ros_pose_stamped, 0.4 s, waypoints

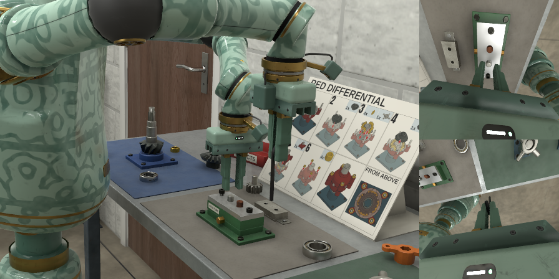R 479 -259 249, 0 1 -100, 54 -84 0, 5. L 413 19 93, 0 0 -100, -92 -39 0, 19. Base. Camera 390 -1222 540, -2 96 -27, 100 3 3
right_pose: {position: {x: 0.4792, y: -0.2592, z: 0.2494}, orientation: {x: -0.960, y: -0.281, z: -0.001, w: 0.002}}
right_gripper: {position: 0.0055}
left_pose: {position: {x: 0.4130, y: 0.0185, z: 0.0929}, orientation: {x: 0.833, y: -0.554, z: -0.001, w: 0.001}}
left_gripper: {position: 0.0190}
base: {forward: 0.0000, left: 0.0000, turn_left: 0.000}

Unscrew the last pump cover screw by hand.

right_pose: {position: {x: 0.4791, y: -0.2594, z: 0.2494}, orientation: {x: -0.960, y: -0.281, z: -0.001, w: 0.002}}
right_gripper: {position: 0.0003}
left_pose: {position: {x: 0.4234, y: 0.0026, z: 0.0917}, orientation: {x: 0.503, y: -0.864, z: 0.000, w: 0.003}}
base: {forward: -0.0001, left: 0.0000, turn_left: 0.000}
